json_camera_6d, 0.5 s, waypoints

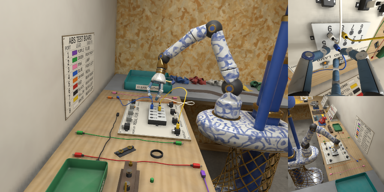R 66 8 1296, -23 97 -9, -45 -19 -87, 30, tips 0 -26 148, 18 11 146, -19 10 146. Base. Camera 516, 8 -95 -31
{"arm": {"position": [0.066, 0.008, 1.296], "rotation": [0.861, 0.160, -0.483, -0.454, -0.189, -0.871], "gripper": 0.030, "thumb": [0.000, -0.026, 0.148], "index": [0.018, 0.011, 0.146], "middle": [-0.019, 0.010, 0.146]}, "base": [0.000, 0.000, 0.000]}

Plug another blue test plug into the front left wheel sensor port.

{"arm": {"position": [0.043, -0.083, 1.308], "rotation": [0.926, 0.191, -0.325, -0.376, 0.408, -0.832], "gripper": 0.027, "thumb": [0.000, -0.022, 0.146], "index": [0.019, 0.010, 0.146], "middle": [-0.019, 0.010, 0.146]}, "base": [0.000, 0.000, 0.000]}
